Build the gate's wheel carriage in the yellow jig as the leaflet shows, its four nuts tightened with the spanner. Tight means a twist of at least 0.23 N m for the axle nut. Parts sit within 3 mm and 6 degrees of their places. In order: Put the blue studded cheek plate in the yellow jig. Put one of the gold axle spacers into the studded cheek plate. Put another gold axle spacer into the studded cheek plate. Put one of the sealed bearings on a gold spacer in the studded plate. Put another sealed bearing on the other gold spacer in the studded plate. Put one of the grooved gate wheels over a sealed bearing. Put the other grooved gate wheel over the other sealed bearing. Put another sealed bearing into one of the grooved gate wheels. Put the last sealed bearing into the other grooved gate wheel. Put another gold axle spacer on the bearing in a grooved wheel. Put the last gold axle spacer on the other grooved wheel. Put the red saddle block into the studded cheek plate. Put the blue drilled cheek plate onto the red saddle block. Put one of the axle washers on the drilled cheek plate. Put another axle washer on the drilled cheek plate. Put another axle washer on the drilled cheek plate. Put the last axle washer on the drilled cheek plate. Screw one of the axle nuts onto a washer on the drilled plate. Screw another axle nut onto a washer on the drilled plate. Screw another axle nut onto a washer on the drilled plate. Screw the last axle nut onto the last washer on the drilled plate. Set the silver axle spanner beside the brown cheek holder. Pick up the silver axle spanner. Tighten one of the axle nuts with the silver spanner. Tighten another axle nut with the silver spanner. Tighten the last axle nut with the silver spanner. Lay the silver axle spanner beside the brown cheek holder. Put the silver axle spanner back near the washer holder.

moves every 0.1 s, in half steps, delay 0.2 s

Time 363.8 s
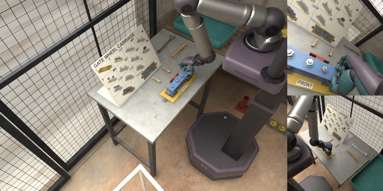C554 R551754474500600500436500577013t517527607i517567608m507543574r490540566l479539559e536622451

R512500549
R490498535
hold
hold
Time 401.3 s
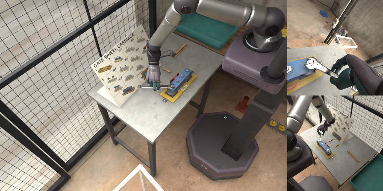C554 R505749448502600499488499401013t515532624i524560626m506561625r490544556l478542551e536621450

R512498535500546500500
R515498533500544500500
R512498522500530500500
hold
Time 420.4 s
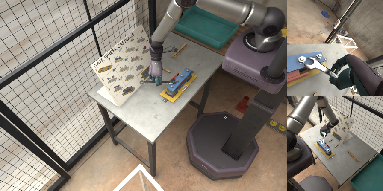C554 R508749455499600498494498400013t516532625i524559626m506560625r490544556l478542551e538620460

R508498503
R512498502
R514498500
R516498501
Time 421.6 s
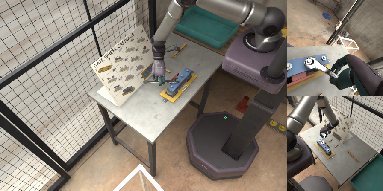C554 R513749456501600498496498400013t516532625i524559626m506560625r490544556l478542551e538619461

hold
hold
R504498513500514500500
R504498525500530500500
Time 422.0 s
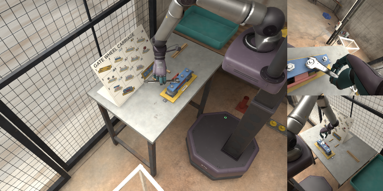C554 R514749456501600498496498400013t515532625i524559626m506560625r490544556l478542551e539619461

R504498535500542500500
R508498538500548500500
R510498536500548500500
R512498535500548500500e521486544
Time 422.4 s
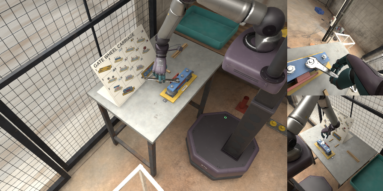C554 R514749460500600498479498402013t516532625i524559626m506560625r490544556l478542551e540618464

R515498533500546500500
R517498531500544500500
R514498523500532500500
hold
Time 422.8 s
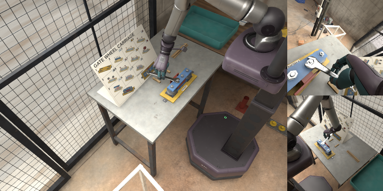C554 R515749466500600498452498412013t516532625i524559626m506560625r490544556l478542551e543615472

hold
hold
hold
R510498510500512500500
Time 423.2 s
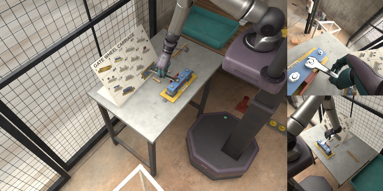C554 R516749468500600498443498418013t516532625i524559626m506560625r490544556l478542551e545614475

R515498519500526500500
R520498524500536500500
R522498524500540500500
R525498522500540500500
R525498521500540500500
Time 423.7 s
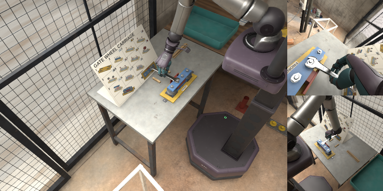C554 R518749471499600498434498425013t516532625i524559626m506560625r490544556l478542551e547613478

R527498521502540500500
R527498519502538500500
R520498512500526500500
hold
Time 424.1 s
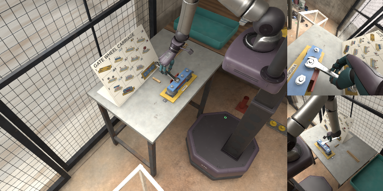C554 R522749475499600498417498444013t516532625i524559626m506560625r490544556l478542551e550612483

hold
R504498501
hold
hold
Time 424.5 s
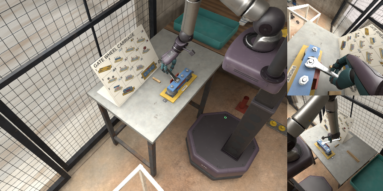C554 R524749476499600498411498453013t516532625i524559626m506560625r490544556l478542551e551611484

R511498504500512500500
R521498510500526502500
R527498511500536502500
R531498511500538500500
R531498509500538500500
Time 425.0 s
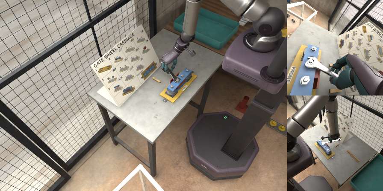C554 R525749477499600498409498459013t516532625i524559626m506560625r490544556l478542551e552611485

R533498510502538500500
R533498508502538500500
R532498505500536500500
R524498502500526500500
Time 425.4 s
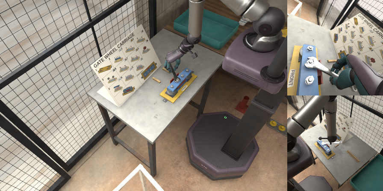C554 R530749479498600499401498484013t516532624i524559626m506560625r490544556l478542551e552611485

hold
hold
hold
hold
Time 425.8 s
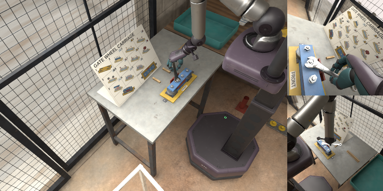C554 R533749479498600499400498498013t516532624i524560626m506561625r490544556l478542551e551611484

R514498500500512500500
R524498500500526500500
R533498499500536500500
R533498498500538500500
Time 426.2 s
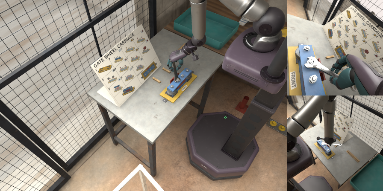C554 R534749479498600499400498502013t516533624i524560626m506561625r490544556l478542551e551612484

R527500498500528500500
hold
hold
hold
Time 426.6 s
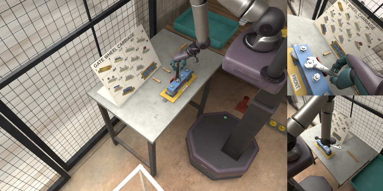C554 R538749479497600500402497521013t516533624i524560626m506561625r490544556l478542551e549613482

hold
R498498502500490500500
R491498503500482500500
R491498503500482500500
hold
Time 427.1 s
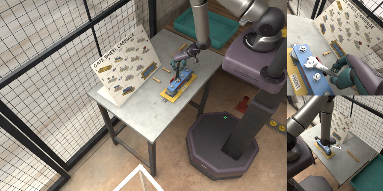C554 R539749479497600500403497522013t516533624i525560626m507561625r490544556l478542551e549613482

hold
hold
hold
hold
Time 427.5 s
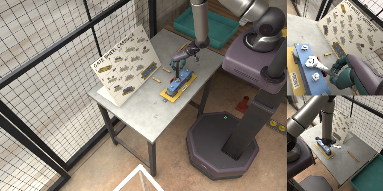C554 R537749480498600500401498514013t516533624i524560626m506561625r490544556l478542551e550613483

hold
R500498498
hold
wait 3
R502498502
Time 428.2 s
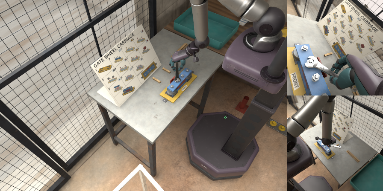C554 R537749479498600500401498514013t516533624i524560626m506561625r490544556l478542551e550613483

R501498506
R500498510
R500498510
R500498512
R500498512
R502498513
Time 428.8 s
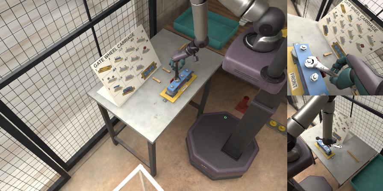C554 R537749481498600500401498514013t516533624i524560626m506561625r490544556l478542551e550612484

R502498511
R502498511
R500498510
R500498510
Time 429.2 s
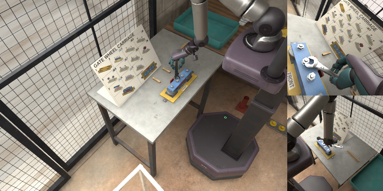C554 R536749483497600500401498514013t516533624i524560626m506561625r490544556l478542551e551612485

hold
hold
hold
R502474498500498500500
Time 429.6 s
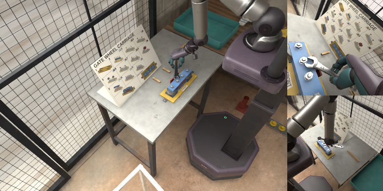C554 R536749484498600500401498514013t516533624i524560626m506561625r490544556l478542551e552612486

R499454496500492500500
R488450488500470500500
R477464478500444498500
R467482470500426500500e521478510
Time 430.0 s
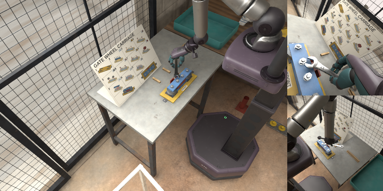C554 R536746484498600500401498512013t516533624i524560626m506561625r490544556l478542551e553608485

R465492468500418500500e512492510
R465498468500416500500e503502507
R465500468500416500500e490508496
R465502468500416498500e477514480
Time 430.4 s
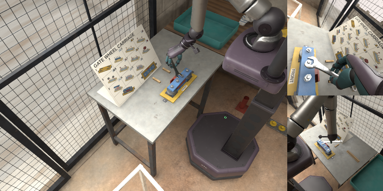C554 R531742480498600499403498475013t516533624i524560626m506561625r490544556l478542551e557603486

R465502466500416498500e464520461
R467502466500416498500
R467502466498416500500
R467504466498414500500
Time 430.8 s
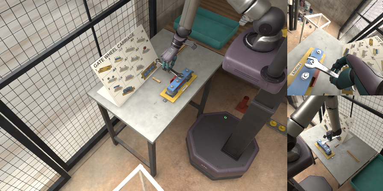C554 R524742474499600499427499431013t516533624i524560626m506561625r490544556l478542551e554605483

R467508468498418500500
R474526473500432500500
R481542481500450500500
R492536488500470500500
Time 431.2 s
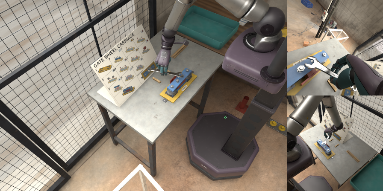C554 R517743468500600498470498405013t516533624i524560626m506561625r490544556l478542551e546611474

hold
R502504500
hold
Rm499492496
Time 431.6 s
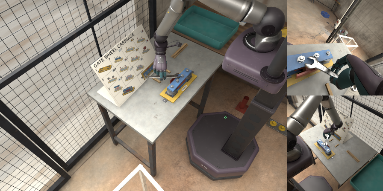C554 R515749466501600498493498400013t516533624i524560626m506561625r490544556l478542551e541619470

hold
R504498501500502502500
R508498503498506502500
R510496504497508504500
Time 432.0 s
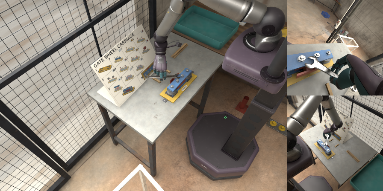C554 R515749466501600498493498400013t516532624i524560626m506560625r490544556l478542551e541619470

R511496504
R514498502
R514498498
R516498499
